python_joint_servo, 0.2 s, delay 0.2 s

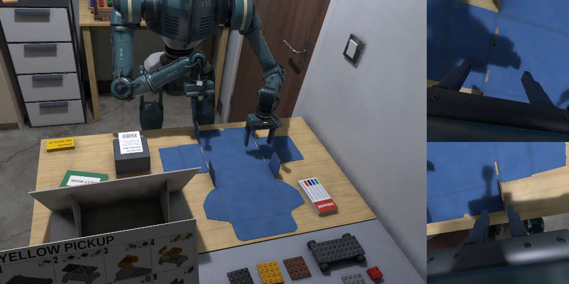R joints 39 8 -73 120 25 -114 80, 315 32 112, 31 5 -95, 8 -100 -3, 32. L joints 20 33 -25 105 37 -101 33, 438 252 45, 11 -1 -99, 6 -100 2, 90. Torso joints 426. Base. Camera 1380 -254 926, -71 24 -66, 22 97 12
right.servo_j([0.672, 0.134, -1.266, 2.096, 0.434, -1.989, 1.388])
right.gripper.move(0.032)
left.servo_j([0.351, 0.581, -0.441, 1.834, 0.646, -1.765, 0.584])
left.gripper.move(0.090)
torso.move(0.426)
base.move(0.000, 0.000, 0.000)

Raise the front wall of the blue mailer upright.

right.servo_j([0.724, 0.195, -1.405, 2.103, 0.372, -1.924, 1.469])
left.servo_j([0.372, 0.579, -0.460, 1.716, 0.606, -1.673, 0.524])
left.gripper.move(0.110)
